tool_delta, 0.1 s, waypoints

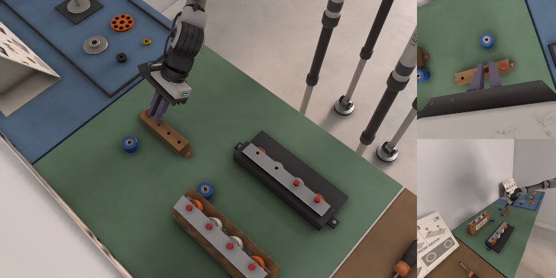R -175 904 611, -44 82 -36, -65 -2 76, 12. Base. Camera 986, -4 86 51, 100 4 0

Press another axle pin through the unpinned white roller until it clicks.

R513493475501499499488 B500500500
